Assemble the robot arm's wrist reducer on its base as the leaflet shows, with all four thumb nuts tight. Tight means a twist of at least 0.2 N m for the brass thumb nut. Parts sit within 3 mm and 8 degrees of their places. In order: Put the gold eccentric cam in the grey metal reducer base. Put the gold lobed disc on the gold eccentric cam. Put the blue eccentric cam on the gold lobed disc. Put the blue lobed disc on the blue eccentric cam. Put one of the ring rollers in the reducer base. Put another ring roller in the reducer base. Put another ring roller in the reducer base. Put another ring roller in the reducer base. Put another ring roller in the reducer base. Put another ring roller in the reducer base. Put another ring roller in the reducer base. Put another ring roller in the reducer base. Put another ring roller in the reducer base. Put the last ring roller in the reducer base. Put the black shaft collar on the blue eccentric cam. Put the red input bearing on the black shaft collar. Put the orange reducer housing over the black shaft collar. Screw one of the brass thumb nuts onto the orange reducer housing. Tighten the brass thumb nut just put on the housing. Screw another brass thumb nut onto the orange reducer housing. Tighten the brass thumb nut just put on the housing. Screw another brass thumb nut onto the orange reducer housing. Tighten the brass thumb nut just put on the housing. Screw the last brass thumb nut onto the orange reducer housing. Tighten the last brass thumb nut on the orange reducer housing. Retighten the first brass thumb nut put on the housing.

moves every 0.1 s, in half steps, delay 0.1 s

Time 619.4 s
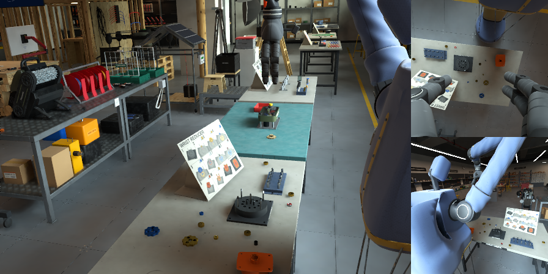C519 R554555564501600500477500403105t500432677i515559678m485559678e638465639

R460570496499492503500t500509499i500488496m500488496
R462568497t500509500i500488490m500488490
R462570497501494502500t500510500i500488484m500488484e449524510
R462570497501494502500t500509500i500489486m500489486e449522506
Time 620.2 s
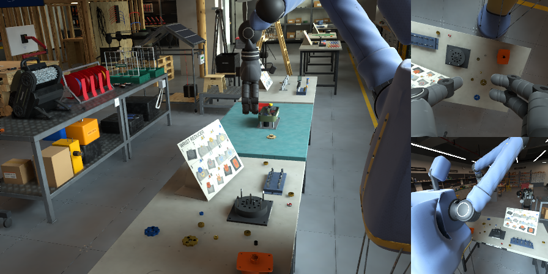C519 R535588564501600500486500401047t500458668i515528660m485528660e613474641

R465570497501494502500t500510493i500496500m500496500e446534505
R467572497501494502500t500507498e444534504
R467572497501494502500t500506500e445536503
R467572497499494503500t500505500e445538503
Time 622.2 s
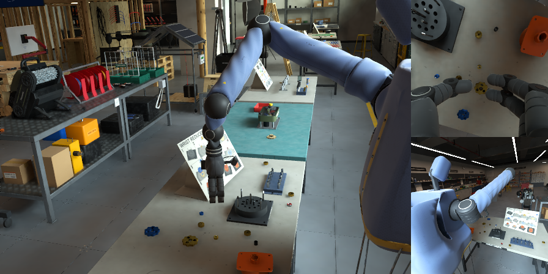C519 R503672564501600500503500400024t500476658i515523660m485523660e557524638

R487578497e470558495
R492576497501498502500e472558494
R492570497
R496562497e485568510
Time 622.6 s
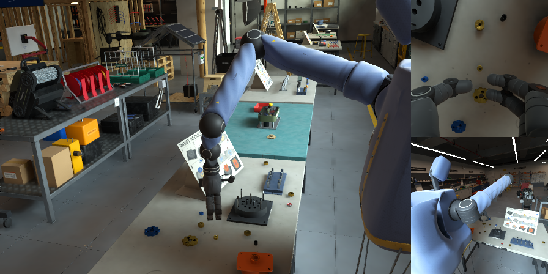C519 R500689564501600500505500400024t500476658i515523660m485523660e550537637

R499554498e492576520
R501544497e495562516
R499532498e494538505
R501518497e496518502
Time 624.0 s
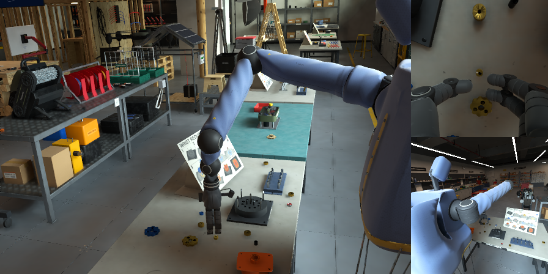C519 R499702563500600500505500400024t500476658i515523660m485523660e547552638

R501508497500484500500
R501520497500468500500
R503534496501470502500
R503540496501480502500e494544505
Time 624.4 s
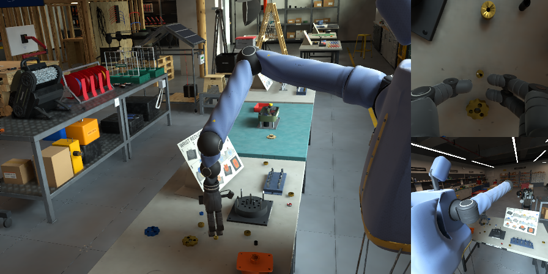C519 R499705563500600500519500402024t500476658i515523660m485523660e546553637

R504534498500488500500e500550513
R500520500e503542514
R501516497
R501514497
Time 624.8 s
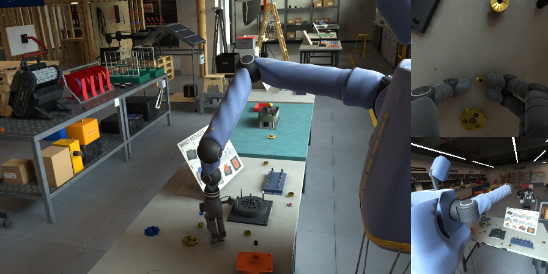C519 R499712563500600500526500404024t500476658i515523660m485523660e545562639

R503514496
R501506497
R501506497i500500501m500500501
R502508499
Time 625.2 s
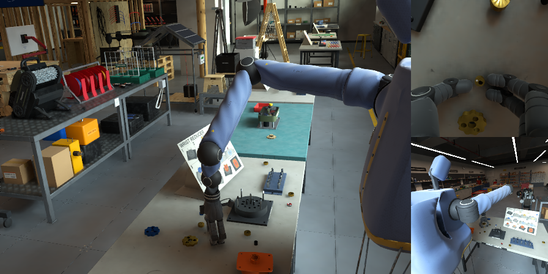C519 R500714563500600500526500403024t500476658i515522659m485522659e545564639

hold
Rt500500501
Ri500501502
Rm500501502
R502506499
R502500499
R502494499t500504501i500497501m500497501
Rt500505500i500495500m500495500
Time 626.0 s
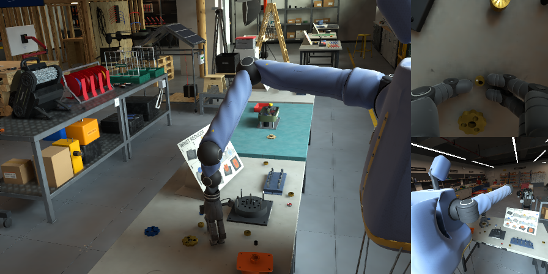C519 R500714563500600500526500404023t500476659i515522660m485522660e545564639

hold
Rt500504500i500495500m500495500
R501496497i500495500m500495500
Rt500503500i500495500m500495500
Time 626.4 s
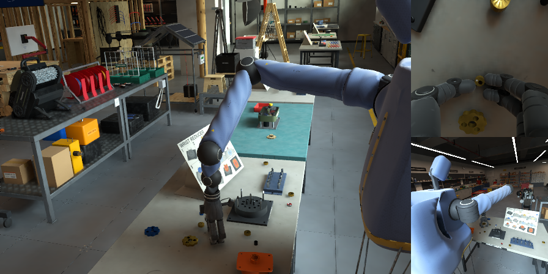C519 R500714563500600500526500403013t500482659i515517660m485517660e545564639

Rt500498500i500500499m500495500
Ri500501499m500495500
Rm500495500
Rt500501499m500498500
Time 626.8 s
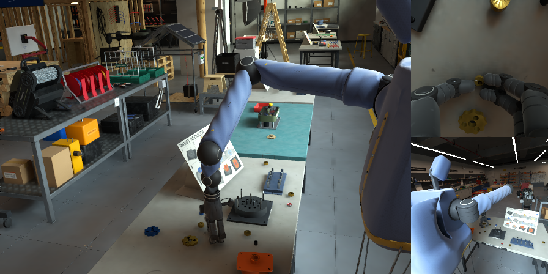C519 R500713563500600500526500403011t500480659i515516660m485511660e545564639

Rt500506497i500496498m500498498
Rt500510495i500492497m500495496
Rt500501500i500500501m500500501
Rt500504499i500497499m500498500
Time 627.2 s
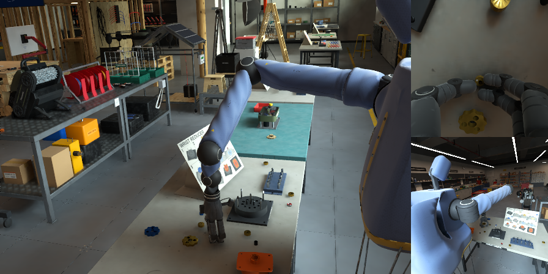C519 R500713563500600500526500403006t500483658i515516660m485507658e545564639

Rt500508496i500493496m500496498
Rt500511494i500490495m500492495
Rt500510494
Rt500511494i500488494m500495498
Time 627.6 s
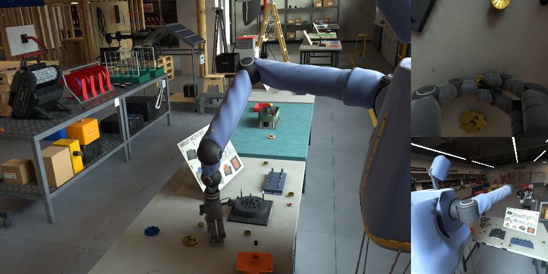C519 R500713563500600500526500403003t500484658i515517660m485503657e545564639

Ri500487494m500497500
hold
R501496497t500511494i500486494m500498500
hold
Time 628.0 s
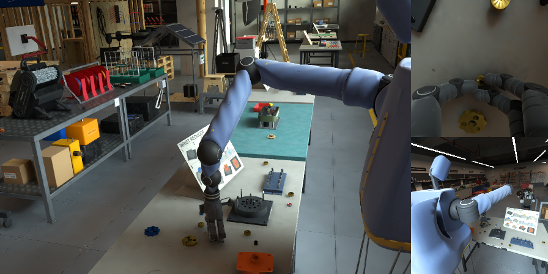C519 R500713563500600500526500403001t500485658i515517660m485499656e545564639

hold
Rt500511494i500484493m500497499
hold
hold
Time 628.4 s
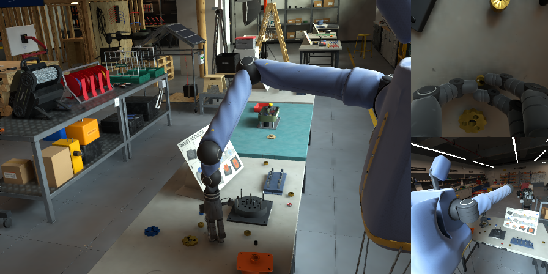C519 R499713563500600500526500403000t500485659i515517661m485499656e545563639

hold
R502492499t500512493i500484492
R502484499
R501480497
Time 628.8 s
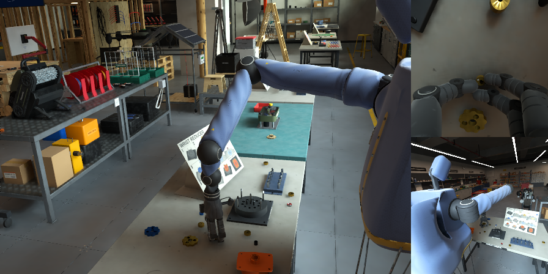C519 R500712563500600500526500403000t500486659i515517662m485498656e545563639

R503480496
R503478496
R501478497
R501480497
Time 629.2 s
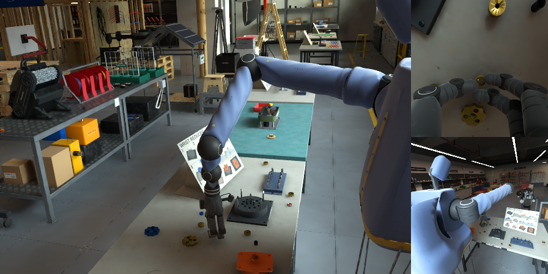C519 R500708563500600500526500403000t500486659i515517662m485499656e546561640

R501482497e503490501
R501486497e502490499
hold
hold
